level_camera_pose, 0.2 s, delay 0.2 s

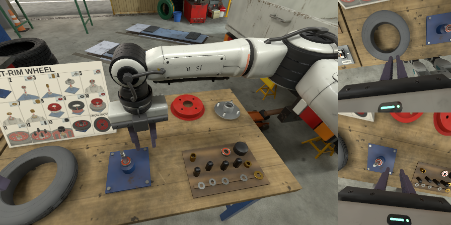R -71 393 245, -1 100 1, 98 0 22, 36. L -397 365 118, 1 100 0, 99 0 16, 12. Base. Camera 1363, 0 72 69, 100 0 0
R482598311499600501598500522036 L401591280501600500599500516012 B500500500

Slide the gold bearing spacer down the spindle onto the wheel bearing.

R507607315500600500598500522036 L401591280500600500599500516012
